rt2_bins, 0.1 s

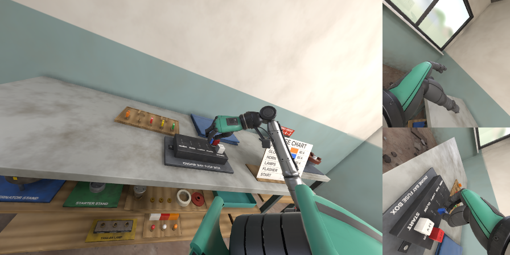R 335 -570 859, 33 -32 -89, 71 71 1, 2, tips 14 38 124, 22 55 125, 6 56 125, -10 42 56, -22 41 51. L 567 78 1001, 77 -64 -2, -63 -75 -20, 96, tips 15 12 123, 24 -105 124, 6 -106 125, -10 -40 66, -21 -39 60. Base. Head -59 14. Camera 235 -81 1095, 35 -84 -42, -79 -51 35

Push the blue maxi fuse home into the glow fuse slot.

0 128 128 127 128 128 128 255 128 128 128 128 128 128 128 128 128 128 128 128 128 128 128 128 128 128 128 128 128 0 128 128 128 128 128 128 128 128 128 128 128 128 128 128 128 128 128 128 128 128
